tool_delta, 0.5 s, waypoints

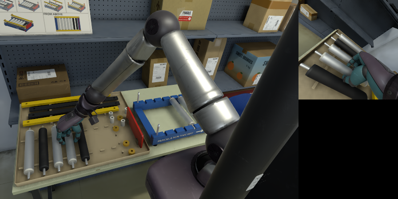R -237 680 586, 0 100 0, -93 0 -38, 18, tips 15 24 124, 15 71 126, 7 43 74, -10 40 66, -21 39 60. Base. Camera 710, 8 59 80, 99 -13 0

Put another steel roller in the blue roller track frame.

R500499505500500500483t501520495i503479495m500500497r500500497l501500497
